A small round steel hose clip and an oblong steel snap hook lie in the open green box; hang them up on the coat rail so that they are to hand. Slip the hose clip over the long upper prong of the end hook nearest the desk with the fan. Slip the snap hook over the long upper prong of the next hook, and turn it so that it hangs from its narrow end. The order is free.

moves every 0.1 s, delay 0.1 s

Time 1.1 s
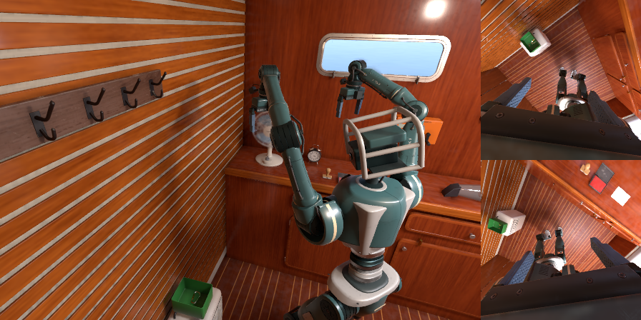C527 R630595554500600500589500545110e677576507 L528596503500600501590500544110e537576437

hold
L498503499500499500500
L495508498500497500496
L490517496500493501500e485505490
L486525494500489502496e476510486
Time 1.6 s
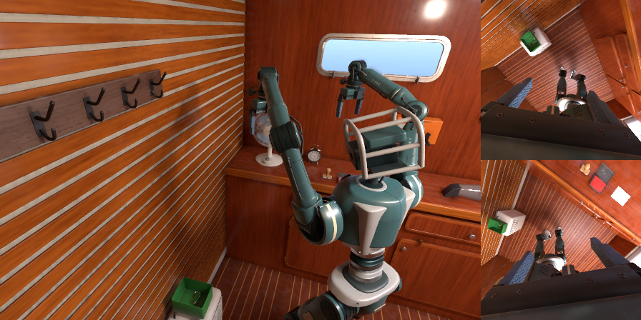C527 R630595554500600500589500545110e677576507 L526599503499600500587501549106e534577435

L480533492499486502500e469514484
L477539491499484502496e465519483
L476543491500482502500e462524484
L476544490500481502496e462528486
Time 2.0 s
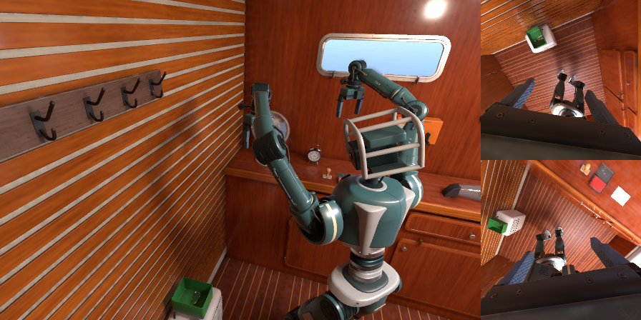C527 R630595554500600500589500545110e677576507 L517616499496600499573504568098e519585428

L476543489500482502500e464531488
L476544489499482502496e466534490
L475544490499482503500e468537492
L475543490499482503496e470539493
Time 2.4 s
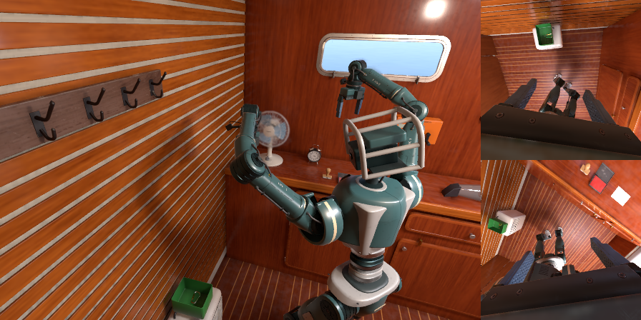C527 R630595554500600500589500545110e677576507 L506635494493600498552506585090e504600423

L476543489500482502500e474540492
L477543489500482502496e480535490
L477543489499482503500
L476542489499482503497e489526490
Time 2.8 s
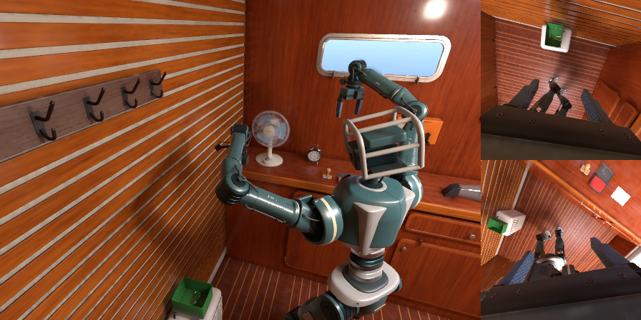C527 R630595554500600500589500545110e677576507 L496653489490599495526507596082e495615419

L476543489500482503500e490528490
L476544489500482503496e492526490
L477543489500483503500e493526491
L477542489499483502496e494526492
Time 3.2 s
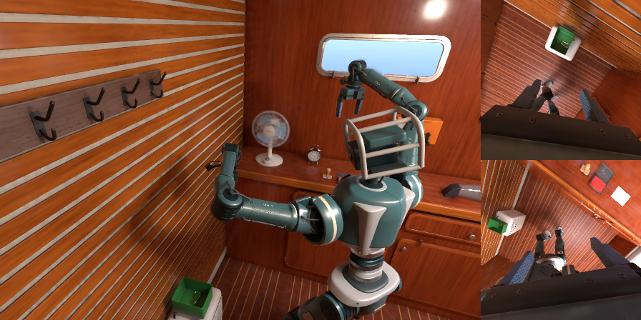C527 R630595554500600500589500545110e677576507 L485672485488599492499508600075e492627414

L476543489500482502500e495526494
L476542489500482503496e497522492
L477542489500482503500e498518494
L477543489500482503496e498517497
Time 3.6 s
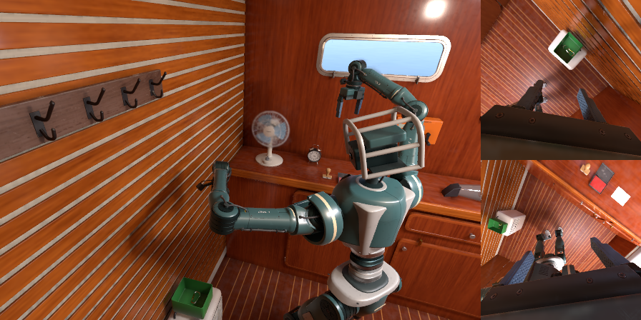C527 R630595554500600500589500545110e677576507 L475691480488599488471508596067e490636412

L476543489500482503500e498517499
L477542489500483503496
L477543489500482503500
L477542489500482503496
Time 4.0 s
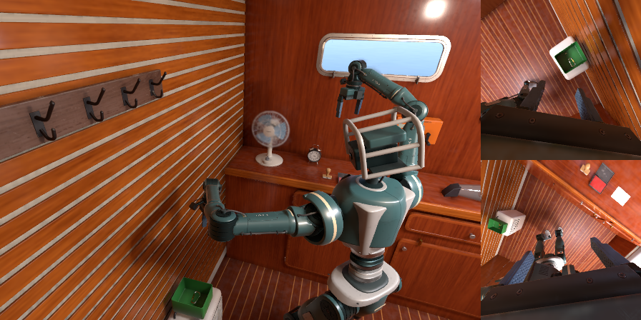C527 R630595554500600500589500545110e677576507 L465710475488598485446507584059e489642412

L476542489500482503500
L476542489500482504496
L477542489500483504500
Re500500499 L477542490500483503496e498516516
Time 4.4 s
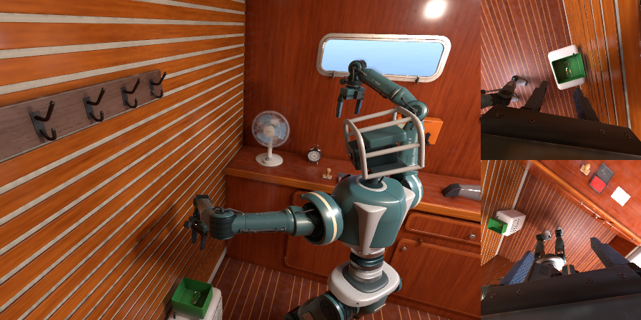C527 R630595554500600500589500545110e677576507 L454728470489598481425504566051e488645418

L477542490500482503500e499519518
L477543489500482503496
L478538491501484503500
L481533492501486503500
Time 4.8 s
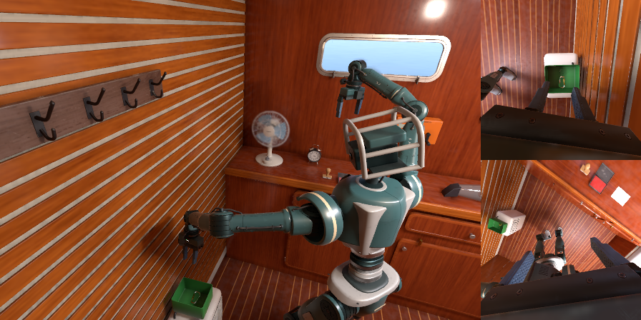C527 R630595554500600500589500545110e676576507 L444747466491597478410502544043e488654427

L486526494500489502500
L491517497500493501500
L495509499501496501500
hold
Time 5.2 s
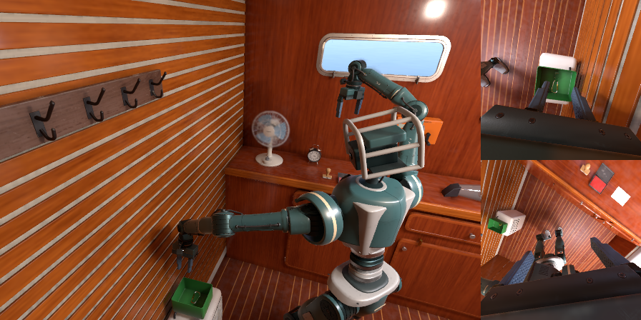C527 R630595554500600500589500545110e676576507 L440755464492597477405500532043e489660433

hold
hold
hold
R500501500 L500501500
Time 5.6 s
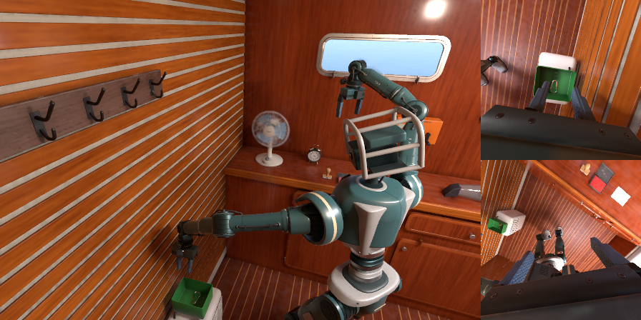C527 R630595554500600500589500545110e676576507 L440756464492597478405500532043e489660433

R500505500e500505501 L500505500e500504502
R500510500e500511501 L500510500e500510501
R500515500e499516500 L499514500e500515500
R500518500e499519500 L500518500e500519500
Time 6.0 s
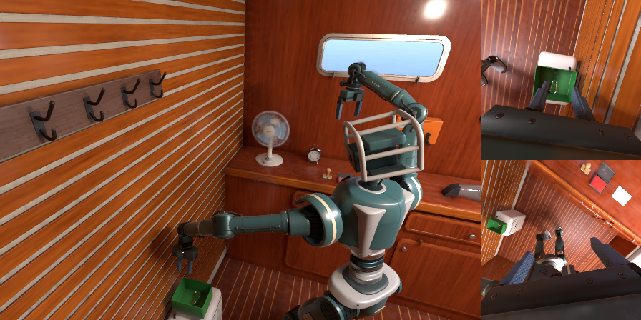C527 R630599554500600500589500545110e677580507 L440760464492597478405500532043e489664433

R500522500e501521500 L500522500e500522501
R500526500e504521500 L500527500e501525503
R500526500e504521500 L500526500e501524503
R500522500e501520500 L500522500e500521501
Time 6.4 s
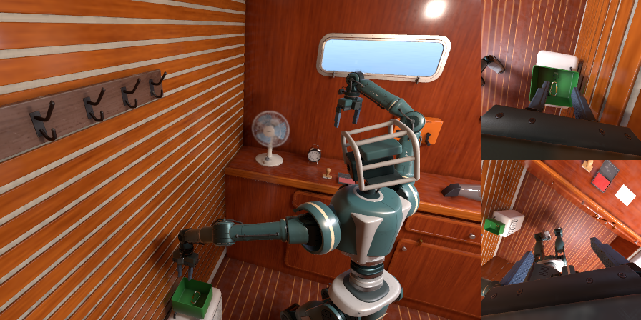C527 R630610554500600500589500545110e678589507 L440771464492597478405500532043e489674434

R500520500e500520500 L500519500e500520500
R500519500e499520500 L500519500e500520499
R500520500e499520500 L500520500e500520500
R500519500e499520500 L500519500e500519500
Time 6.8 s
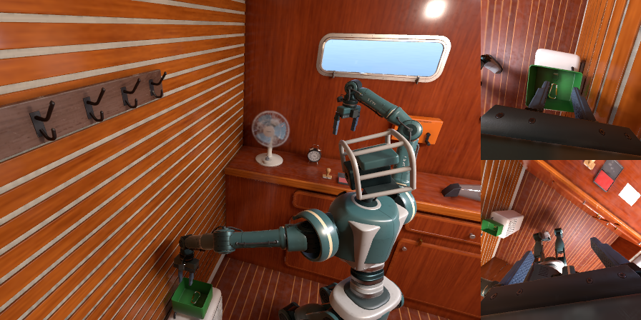C527 R630618554500600500589500545110e678598507 L440779464492597478405500532043e489683434

R500520500e500520500 L500520500e500520500
R500520500e500520500 L500520499e500520500
R500519500e499520500 L500519500e500520500
R500520500e500520500 L500519501e500520500
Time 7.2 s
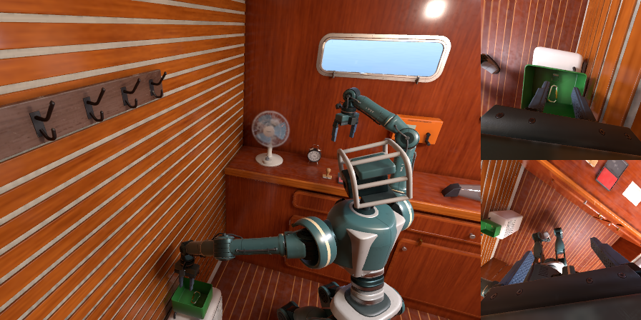C527 R630627554500600500589500545110e678607507 L440788464492597478405500532043e489691434

R500520500e500520500 L500519500e500520500
R500520500e500520500 L500521499e500521500
R500520500e500520500 L500521500e500521501
R500519500e499520500 L499519500e500520500
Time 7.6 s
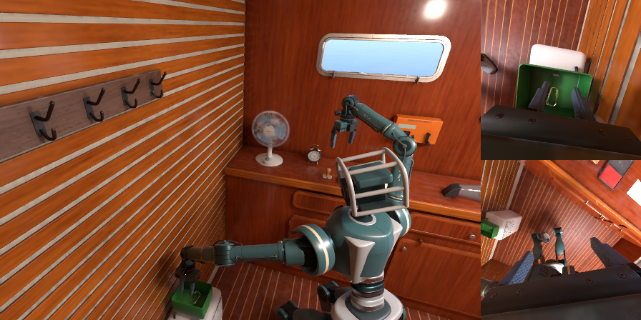C527 R630636554500600500589500545110e678615507 L440797464492597478405500532043e489700434

R500520500e500520500 L500520500e500520500
R500520500e500520500 L500520500e500520500
R500520500e500520500 L500520500e500520500
R500519500e499520500 L500519500e500519500
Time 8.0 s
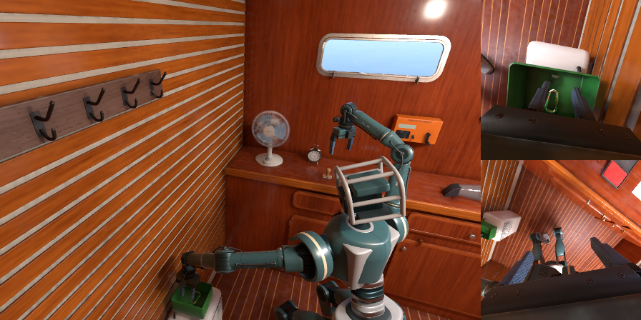C527 R630645554500600500589500545110e678624507 L440806464492597478405500532043e489709434

R500520500e500521500 L500520500e500520500
R500520500e500521500 L500520500e500520500
R500518500e498521500 L500518500e500519498
R500513500e496520500 L500513500e499516497
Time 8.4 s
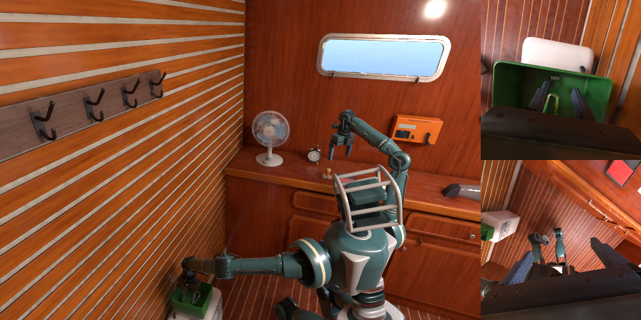C527 R630653554500600500589500545110e677633507 L440814464492597478405500532043e489718434

R500508500e497513501 L500508500e499510498
R500504500 L500504500e500505499
hold
hold
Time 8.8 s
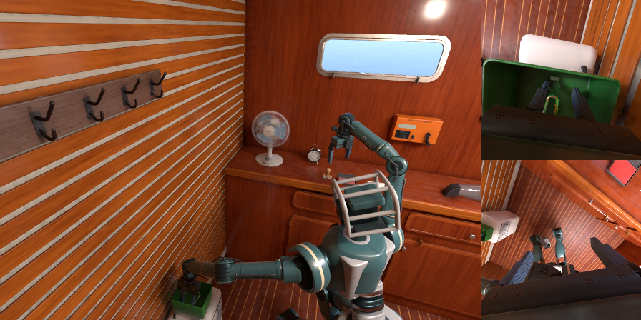C527 R630655554500600500589500545110e676637507 L440816464492597478405500532043e489720433

R500501500
hold
hold
L502502500
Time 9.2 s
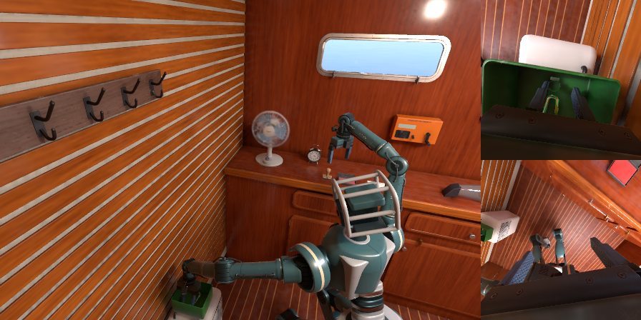C527 R630655554500600500589500545110e676637507 L440816464492597478405500532043e489720433

L504505500
L506508499499500500500
L506510499
L506511500
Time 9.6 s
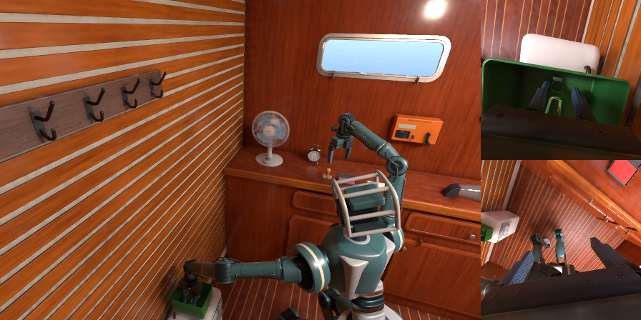C527 R630655554500600500589500545110e677637507 L442819464492597477405500532043e489721433

L504511500
L502510500
L500507500
L500504500
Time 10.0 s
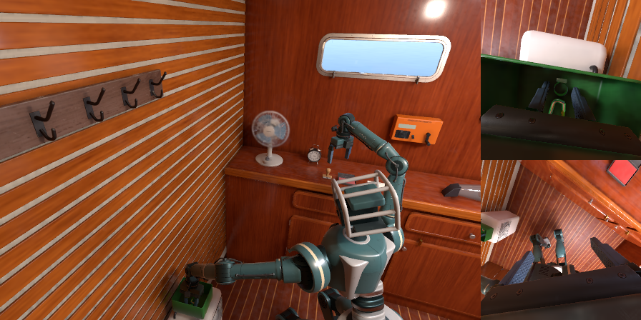C527 R630655554500600500589500545110e677637507 L443823464492597477405500532043e489724435

hold
L500501500
L500501500500500500471
hold
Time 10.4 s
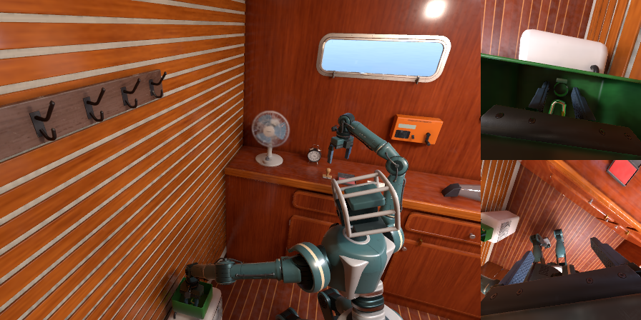C527 R630655554500600500589500545110e677637507 L443824464492597477405500532038e490724435

hold
hold
hold
hold
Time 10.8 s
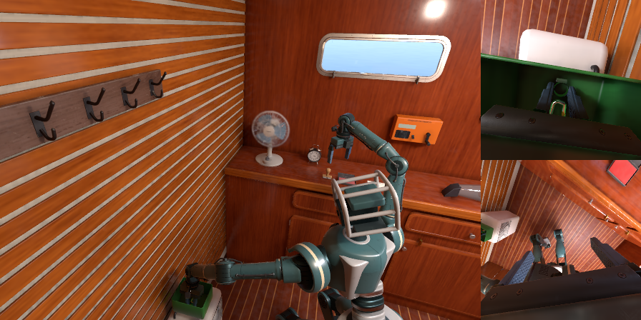C527 R630655554500600500589500545110e677637507 L443824464492597477405500532027e490724435

L500497500
L500493500
L500486500
L500478500
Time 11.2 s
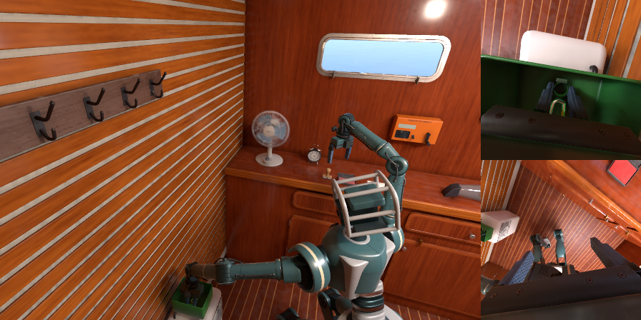C527 R630655554500600500589500545110e677637507 L443821464492597477405500532027e489722433

L500466499
L501458500
L501452500499501500500
L501449501499502501500
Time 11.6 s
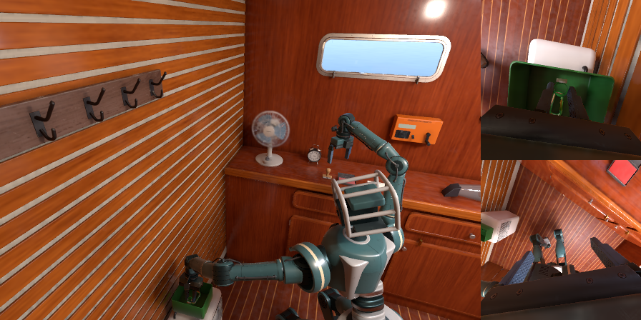C527 R630655554500600500589500545110e677637507 L443803464491597477406499533027e488713424

L501447501498504502500
L500448502497506504500
L500448503497509505500
L501448504496511506500e503487487
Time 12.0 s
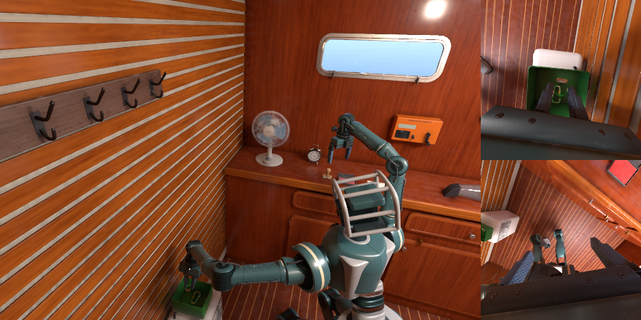C527 R630655554500600500589500545110e677637507 L443780465483596476409495542027e489707415

L501447504495512507500
L500448505495512507500
L500448505496512507500
L500447505496512507500
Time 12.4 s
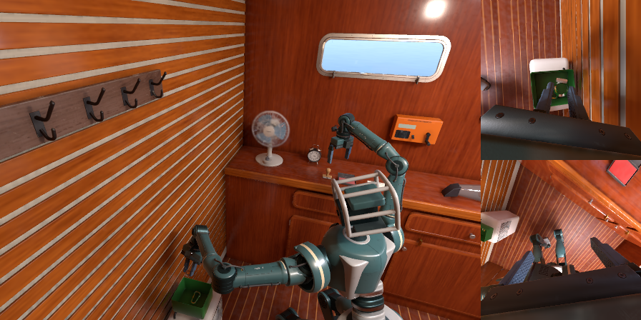C527 R630655554500600500589500545110e677637507 L443756467468591474420488558027e490703411

L500447504496512507500
L500447505496512507500
L501447506496512507500
L501447506496512507500e501487503
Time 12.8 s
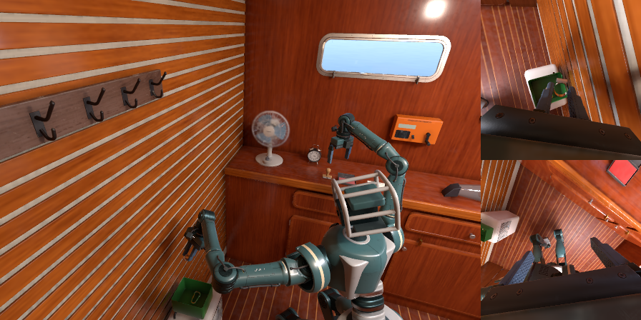C527 R630655554500600500589500545110e677637507 L443733469453585477433483573027e490700410

L500446506496512507500e501486504
L500446505496512508500e501487505
L501447505496512508500e502485504
L501447506497512507500
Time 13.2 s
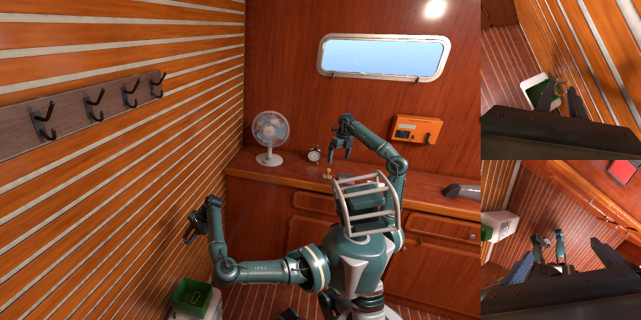C527 R630655554500600500589500545110e677637507 L444709471440578482450481585027e491693412

L501446507497512507500
L500446506496512507500
L500446506496512508500
L501446506497512508500
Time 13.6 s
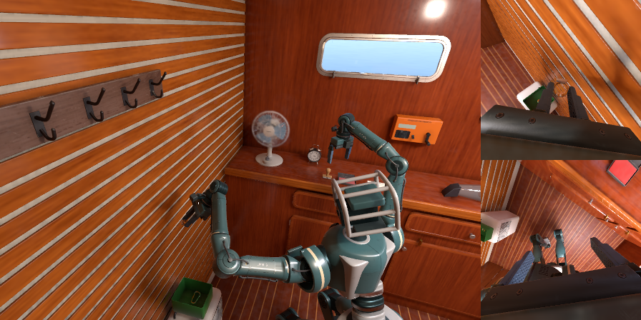C527 R630655554500600500589500545110e677637507 L444685473429569490469482593027e492686415

L502447506497512508500
L501447506496512508500
L501446507496512508500e509476507
L501445507497512508500e511474507
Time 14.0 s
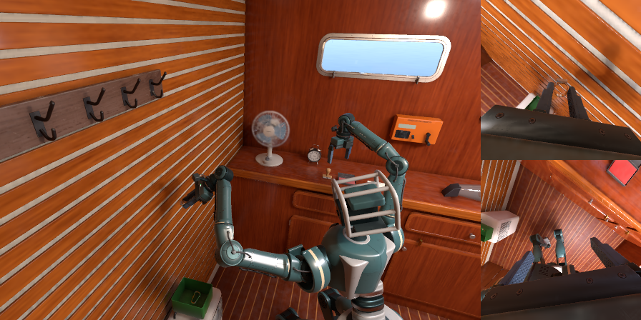C527 R630655554500600500589500545110e677636507 L445661476420560500488485598027e495676419

L502446506497512507500
L502446506497512507500
L502447507497512508500
L502446507496512509500
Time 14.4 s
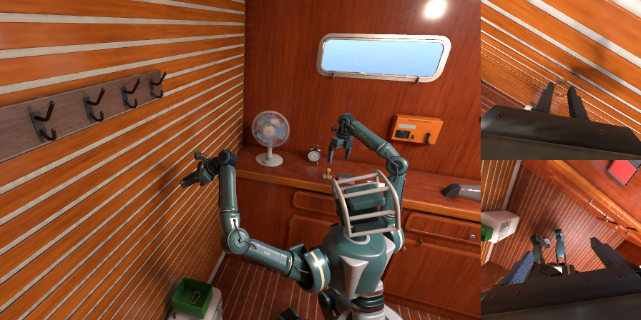C527 R630655554500600500589500545110e677637507 L446638479415552512507489599027e500666423

L502446506496512508500
L503446506497512508500
L503452506498511508500
L502459505498510507500
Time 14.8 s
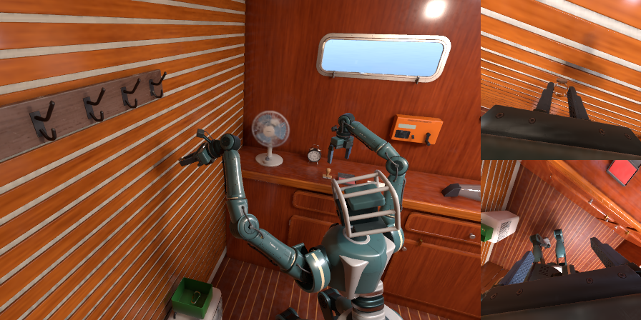C527 R630655554500600500589500545110e677637507 L447615481413542524525496597027e509655430

L501471504498507504500
L501482502499504503500
L501491501
hold
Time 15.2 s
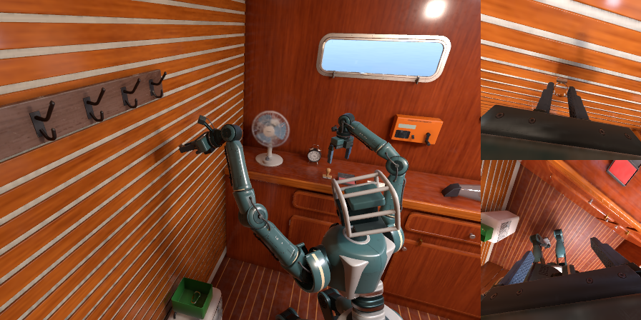C527 R630655554500600500589500545110e677637507 L447606482413539530532500595027e515650434

hold
hold
R500499500 L500500500
R500496500e500496500 L500497500e501496500
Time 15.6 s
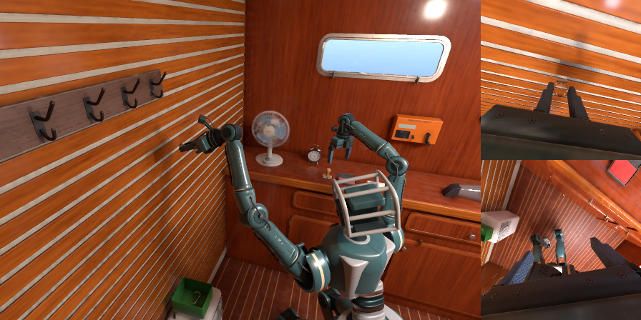C527 R630655554500600500589500545110e676637507 L447606482413539530532500595027e515650434

R500492500e500492499 L500492501e500491499
R500488500e501487499 L500488500e500487499
R500485500e501484500 L500484500e499484500
R500481500e500481500 L500481500e500481500
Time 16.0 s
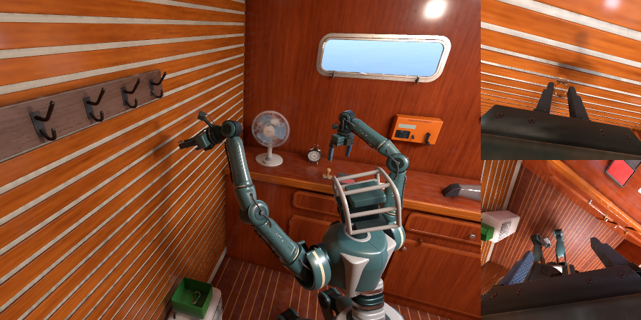C527 R630650554500600500589500545110e676631507 L447601483413539530532500595027e515644434

R500478500e499480500 L500478500e502478502
R500475500e495479499 L500474500e507475506
R500476500e496479498 L500475500e506476506
R500478500e498479499 L500478500e501479501
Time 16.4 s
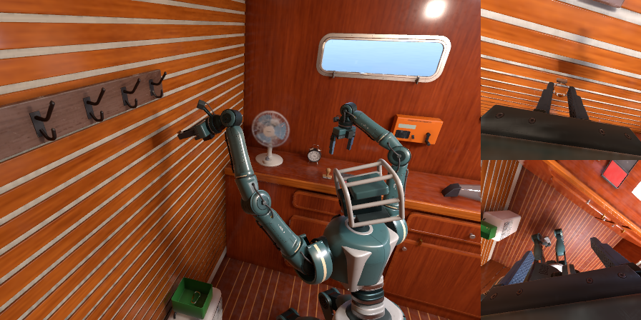C527 R630639554500600500589500545110e675622507 L447590483413539530532500595027e517634436

R500480500e501480501 L500481500e498481498
R500480500e501480500 L499481500e499480499
R500480500e500479499 L500479500e500479500
R500479500e500479499 L500478500e501478501
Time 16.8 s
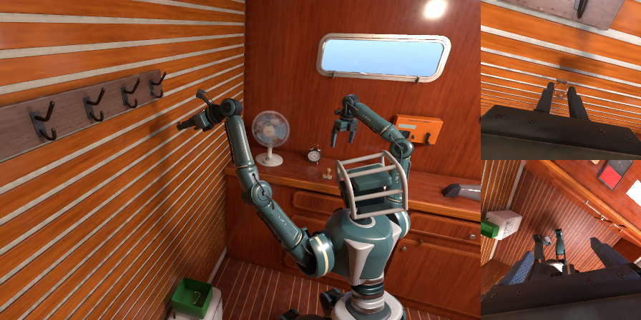C527 R630631554500600500589500545110e675613507 L447581483413539530532500595027e517625436

R500480500e501479500 L500479500e499480500
R500479500e500479500 L500479500e499480500
R500478500e500478499 L500478500e501478500
R500479500e500479500 L500479500e500479499
